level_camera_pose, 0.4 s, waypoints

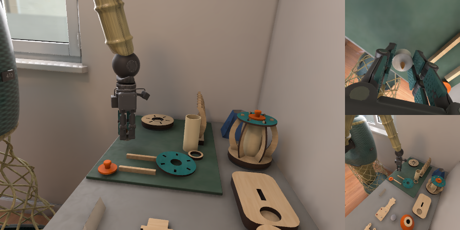R -141 316 710, 0 100 0, 33 0 -94, 33. Camera 389, 2 32 95, 100 -7 0
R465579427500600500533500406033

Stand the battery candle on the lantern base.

R479577461500600500507499400033
